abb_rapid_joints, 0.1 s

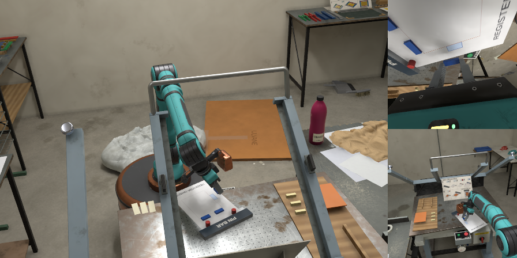R joints 28 16 88 26 82 -108, 755 -258 51, 12 43 -90, -97 25 -1, 35. Base. Camera 1736 -1172 1090, -67 55 -49, 66 75 -6
MoveAbsJ [27.9,16.2,88.2,25.9,82.1,-108.5], vmax, fine, tool0;
g_MoveTo 34.6;
Set_base [0.0,0.0,0.0];

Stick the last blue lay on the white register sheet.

MoveAbsJ [28.9,16.2,89.6,24.5,83.5,-113.9], vmax, fine, tool0;
g_MoveTo 0.3;
Set_base [0.0,-0.1,0.0];
